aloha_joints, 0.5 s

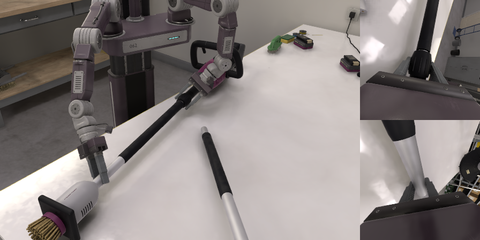R joints 35 91 55 109 22 -67, 618 -467 892, 71 -7 -70, 67 37 65, 33. L joints 7 77 107 68 44 54, 306 50 897, -22 -68 -70, -69 -41 60, 57. Torso joints 833. Camera 1490 -708 1704, -71 45 -54, 53 85 1
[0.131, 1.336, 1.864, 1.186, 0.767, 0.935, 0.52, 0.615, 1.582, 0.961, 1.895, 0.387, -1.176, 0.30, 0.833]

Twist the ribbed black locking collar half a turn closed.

[0.162, 1.425, 1.690, 1.005, 0.932, 1.170, 0.43, 0.616, 1.598, 0.946, 1.873, 0.386, -1.156, 0.00, 0.832]
